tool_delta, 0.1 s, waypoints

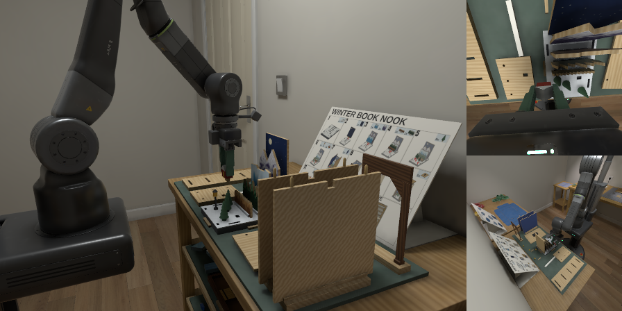R -24 257 861, 0 100 1, 37 1 -93, 33. Base. Camera 377, -1 24 97, 100 3 0

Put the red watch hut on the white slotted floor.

R495551497500500500468 B500500500
